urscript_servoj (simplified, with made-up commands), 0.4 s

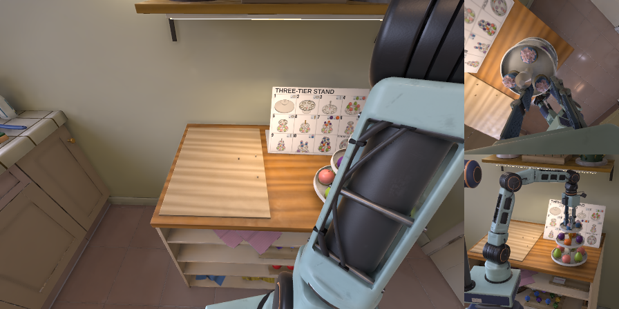R joints 23 15 -32 85 8 81 -7, 336 -356 293, 0 0 -100, -76 -65 1, 45. Torso joints 327. Base. Camera 3 122 620, 73 -11 -67, -15 -99 0
servoj([0.4073, 0.2700, -0.5671, 1.4921, 0.1401, 1.4192, -0.1185])
rq_move(173)
set_torso([0.327])
set_base([0.000, 0.000, 0.0000])

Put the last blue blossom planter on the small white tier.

servoj([0.3813, 0.2315, -0.5609, 1.4285, 0.1169, 1.5133, -0.0845])
